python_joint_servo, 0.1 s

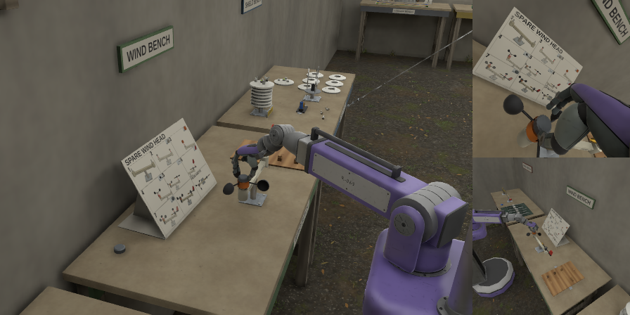R joints 30 92 27 12 -47 -18, 631 -281 182, 16 -5 -99, 94 -29 17, 41, tips 15 18 122, 24 75 123, 7 74 123, -9 31 78, -18 33 70. Torso joints 693. Base. Camera 124 1049 938, 33 -83 -44, -92 -38 2
arm.servo_j([0.522, 1.608, 0.027, 0.218, -0.818, -0.306])
arm.gripper.move(0.041)
arm.move_thumb(0.015, 0.018, 0.122)
arm.move_index(0.024, 0.075, 0.123)
arm.move_middle(0.007, 0.074, 0.123)
arm.move_ring(-0.009, 0.031, 0.078)
arm.move_little(-0.018, 0.033, 0.070)
torso.move(0.693)
base.move(0.000, 0.000, 0.000)

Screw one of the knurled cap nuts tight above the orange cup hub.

arm.servo_j([0.514, 1.615, 0.033, 0.184, -0.861, -0.285])
arm.gripper.move(0.039)
arm.move_thumb(0.016, 0.021, 0.122)
arm.move_little(-0.018, 0.033, 0.071)
